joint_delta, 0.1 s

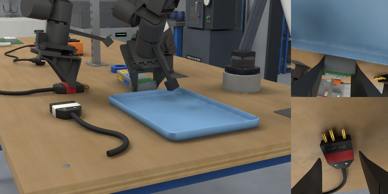R joints 17 25 94 51 93 20, 418 -188 30, 18 -1 -98, 6 100 1, 75. L joints 54 20 109 23 61 -39, 257 -70 17, -16 -61 -78, 98 -19 -5, 52. Camera 747 798 243, -48 -84 -24, -87 49 0

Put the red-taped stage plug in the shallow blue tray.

R499508520470497493499 L500500500500500500490
